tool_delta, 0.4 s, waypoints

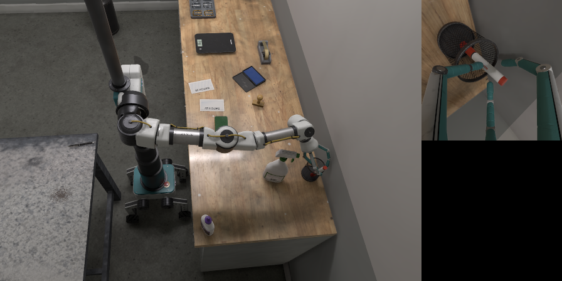R 611 1387 630, 55 72 -43, 54 -70 -48, 47, tips 0 -27 200, 29 12 198, -29 12 198. Base. Camera 2523, 4 87 49, 100 -5 0

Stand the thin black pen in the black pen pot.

R500500500500500500497t500500500i497500501m503500501 B500500500
